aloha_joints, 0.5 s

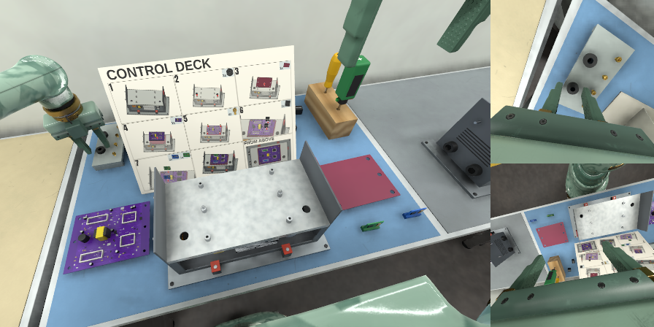R joints 139 53 -86 118 -105 140 -162, 343 -229 407, 0 0 -100, 0 100 0, 110. L joints 93 22 -106 38 127 -87 55, 653 282 45, 1 -1 -100, 25 -97 1, 37. Torso joints 292. Base. Camera 156 -18 518, 58 -14 -80, -24 -97 0
[1.615, 0.377, -1.852, 0.659, 2.214, -1.519, 0.959, 0.34, 2.423, 0.933, -1.507, 2.054, -1.825, 2.437, -2.827, 1.00, 0.292, 0.000, 0.000, 0.000]

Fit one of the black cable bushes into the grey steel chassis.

[1.600, 0.366, -1.848, 0.639, 2.205, -1.507, 0.947, 0.34, 2.423, 0.933, -1.507, 2.054, -1.825, 2.437, -2.827, 1.00, 0.292, 0.000, 0.000, 0.000]
